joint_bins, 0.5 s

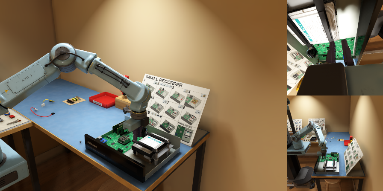R joints 15 56 -42 78 19 72 5, 547 -375 129, 0 0 -100, -100 -2 0, 16. Torso joints 538. Base. Camera -118 -935 656, 72 58 -37, 63 -78 2

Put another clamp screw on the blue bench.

166 163 134 49 114 167 129 56 128 128 128 128
